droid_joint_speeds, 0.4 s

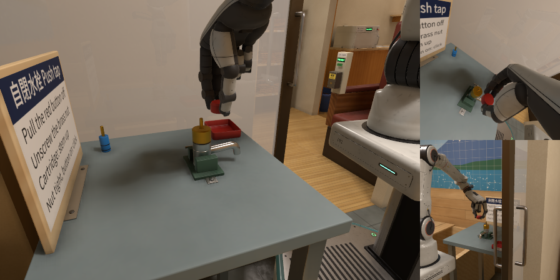R joints -19 10 106 -64 91 88, 557 30 166, 1 0 -100, 13 -99 0, 29, tips 22 39 176, 34 89 179, 8 90 178, -14 61 80, -31 59 72. Torso joints 439. Base. Camera 671 504 297, -18 -90 -40, -98 20 -1

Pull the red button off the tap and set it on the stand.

[-0.25, 0.29, -0.17, 0.17, 0.67, 0.73, 0.90, -0.001, 0.000, -0.002, 0.000, 0.000, 0.000, 0.000, 0.000, 0.000, 0.000, 0.000, 0.000, 0.000, 0.000, 0.000, 0.000, 0.000, 0.000, 0.000]
